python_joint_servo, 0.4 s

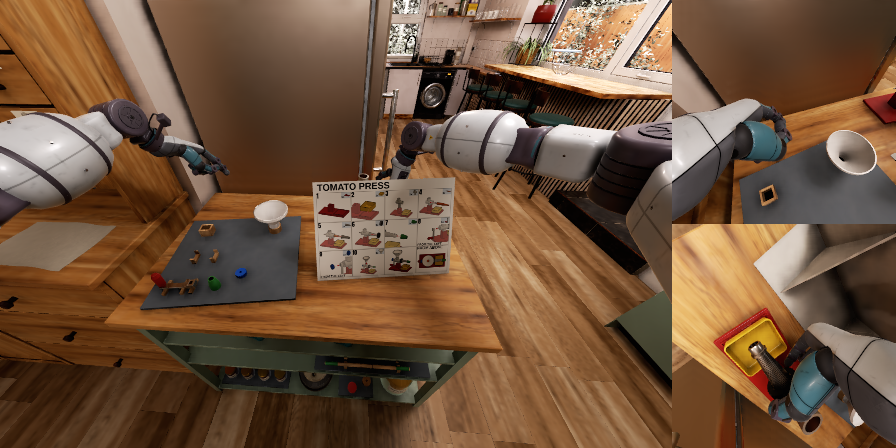R joints 119 45 -105 71 -67 61 15, 921 -303 126, 72 31 -62, -69 18 -70, 44, tips 21 14 153, 22 102 155, 8 54 93. L joints 105 44 -69 68 90 -67 18, 917 282 219, -20 -33 -92, -97 18 15, 0, tips 45 -95 117, 41 -136 150, 7 -50 80. Torso joints 449. Base. Head -10 41. Camera 214 -14 594, 75 -13 -65, -17 -99 0
right.servo_j([2.078, 0.785, -1.837, 1.244, -1.168, 1.067, 0.262])
right.gripper.move(0.044)
right.move_thumb(0.021, 0.014, 0.153)
right.move_index(0.022, 0.102, 0.155)
right.move_middle(0.008, 0.054, 0.093)
left.servo_j([1.833, 0.772, -1.207, 1.184, 1.569, -1.165, 0.311])
left.gripper.move(0.000)
left.move_thumb(0.045, -0.095, 0.117)
left.move_index(0.041, -0.136, 0.150)
left.move_middle(0.007, -0.050, 0.080)
torso.move(0.449)
base.move(0.000, 0.000, 0.000)
head.move(-0.167, 0.714)

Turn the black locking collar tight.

right.servo_j([2.105, 0.782, -1.823, 1.234, -1.163, 1.107, 0.268])
right.move_index(0.022, 0.103, 0.155)
left.servo_j([1.833, 0.773, -1.206, 1.185, 1.569, -1.165, 0.312])
left.move_thumb(0.044, -0.096, 0.117)
left.move_index(0.040, -0.135, 0.150)
base.move(0.000, 0.000, -0.001)
